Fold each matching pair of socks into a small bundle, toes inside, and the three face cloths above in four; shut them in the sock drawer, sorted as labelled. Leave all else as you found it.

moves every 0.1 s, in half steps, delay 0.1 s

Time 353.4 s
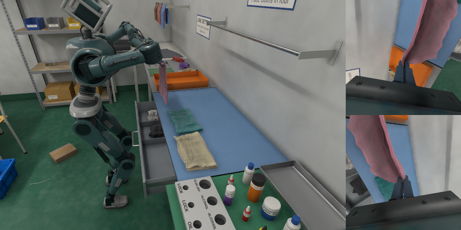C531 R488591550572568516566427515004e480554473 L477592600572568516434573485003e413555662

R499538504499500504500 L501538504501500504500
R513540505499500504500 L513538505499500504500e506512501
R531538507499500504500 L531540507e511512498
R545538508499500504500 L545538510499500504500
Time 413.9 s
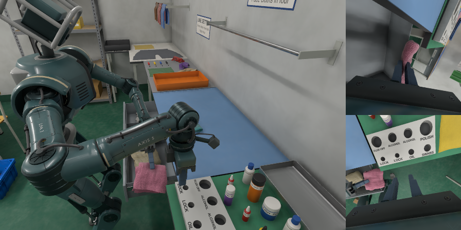C531 R509616353500600500521500402028e442575322 L479670412516564425514423437009e440613519

L499500506
hold
hold
hold
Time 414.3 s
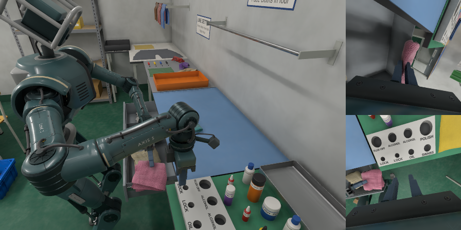C531 R509616353500600500521500402028e442575322 L478670415516564425514423437009e440612522

hold
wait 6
L500506502
L501514506
L500524510
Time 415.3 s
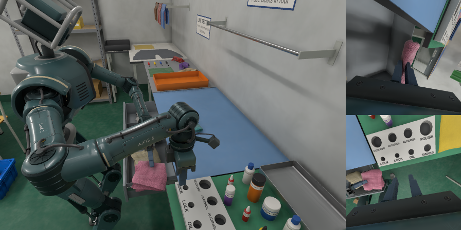C531 R509616353500600500521500402028e442575322 L478670415516564425514423437009e440612522

L499528512502500500500
L499532514
L500532518
L500534520
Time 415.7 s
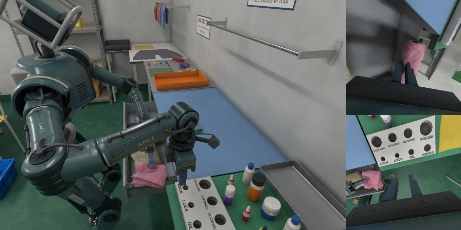C531 R509616353500600500521500402028e442575322 L478675417516565426514424437009e438615522

L497532522502500500500
L499530524
L499528524502500500500e493504511
L496526526
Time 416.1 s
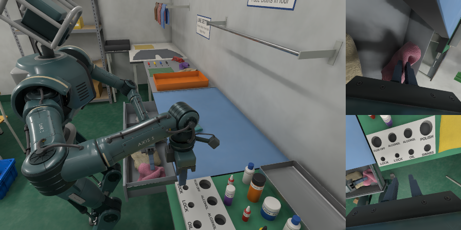C531 R509616353500600500521500402028e442575322 L478682422516566426514425436009e436617523

L496524528
L496524528502500500500
L496520526
L495514521
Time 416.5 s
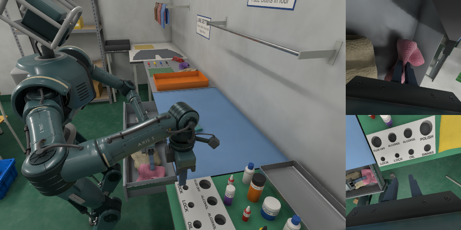C531 R509616353500600500521500402028e442575322 L477688427516567427515425435009e434619526

L496510518
L500504510
hold
hold
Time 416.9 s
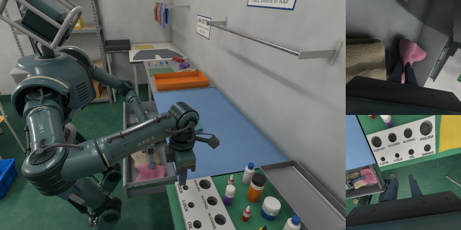C531 R509616353500600500521500402028e442575322 L477690431516567427515426435009e432620528

hold
L500500502500494500500
L499502506500488500500
L498502510500484500500
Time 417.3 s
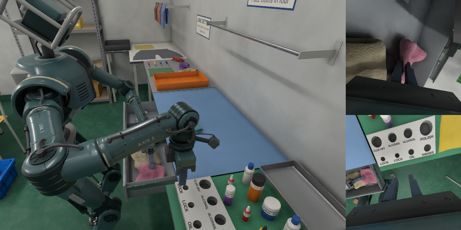C531 R509616353500600500521500402028e442575322 L477690431518567428516426435009e432620528

L495502511500482500500
L495500511500482500500
L498500510500484500500e475520511
L501502506500490500500e485512505
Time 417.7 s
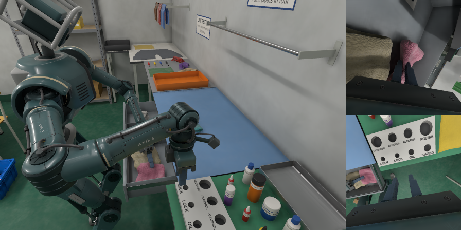C531 R509616353500600500521500402028e442575322 L476690433526567431524426437009e429621531

Le496504501
hold
hold
L500500500500500500519
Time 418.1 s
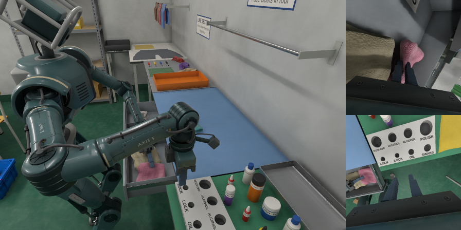C531 R509616353500600500521500402028e442575322 L476690434528567431525426438009e428623532

hold
L500500500
hold
hold
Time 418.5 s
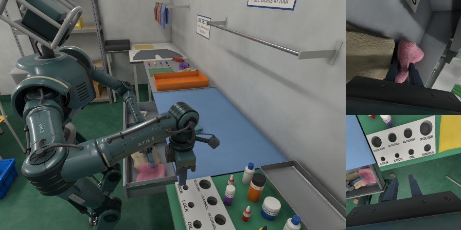C531 R509616353500600500521500402028e442575322 L476690434528567431525426438028e428623532

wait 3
L495494511
L491486521
L487476530
L487470532
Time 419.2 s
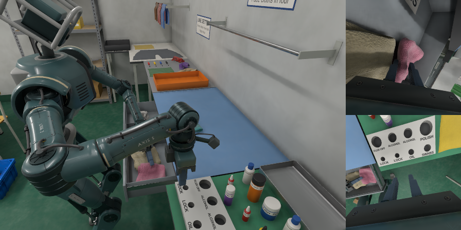C531 R509616353500600500521500402028e442575322 L474688437528567431525426438028e426622536

L489464530504500501500
L491462523505502503500
L494456517509504504500
L497454514511504505500
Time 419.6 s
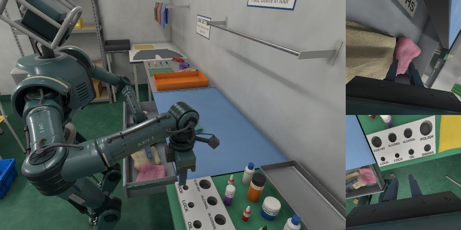C531 R509616353500600500521500402028e442575322 L472681442527569433526428436028e424619541

L498458508511504505500e519466508
L497470503507504504500e518472504
L500482502
L500494500
